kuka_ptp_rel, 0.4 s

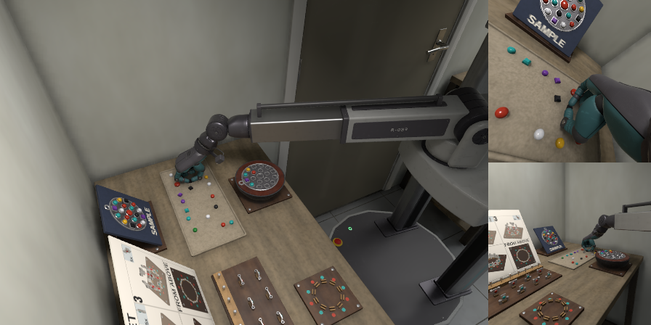R joints 20 85 243 14 -50 -24, 838 -233 3, 0 0 -100, 100 -3 0, 0, tips 18 37 104, 19 57 104, 7 33 76, -8 29 69, -17 31 61. Torso joints 592. Base. Camera 882 548 828, -21 -69 -69, -96 29 0

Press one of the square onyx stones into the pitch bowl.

PTP_REL {A1 0.18, A2 2.38, A3 -10.5, A4 0.07, A5 -3.02, A6 -0.25}
